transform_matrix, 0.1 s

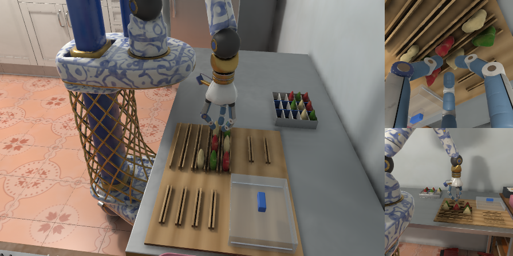R 348 -305 101, 1 -1 -100, 94 35 0, 21, tips 0 -19 147, 16 9 147, -16 10 147. Base. Camera 354 -1044 629, -10 80 -60, 99 13 2
matrix: -0.346 0.938 0.005 0.348 0.938 0.346 -0.007 -0.305 -0.008 0.003 -1.000 0.101; gripper: 0.021; thumb: 0.000 -0.019 0.147; index: 0.016 0.009 0.147; middle: -0.016 0.010 0.147
base: 0.000 0.000 0.000

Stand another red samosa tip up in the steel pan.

matrix: -0.347 0.938 0.001 0.341 0.938 0.347 -0.010 -0.312 -0.009 -0.003 -1.000 0.092; gripper: 0.022; thumb: 0.000 -0.018 0.147; index: 0.016 0.010 0.147
